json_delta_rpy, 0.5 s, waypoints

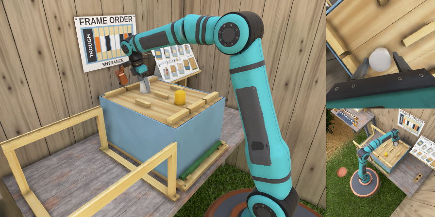R 777 -201 335, -12 -24 -96, -88 47 0, 68. Base. Camera 95 644 716, 50 -75 -44, -83 -55 -1

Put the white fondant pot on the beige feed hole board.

{"arm": {"position": {"x": 1.4, "y": 10.6, "z": 46.1}, "rotation": {"roll": 0.2, "pitch": -0.1, "yaw": 0.0}}, "base": {"forward": 0.0, "left": 0.1, "turn_left": 0.0}}
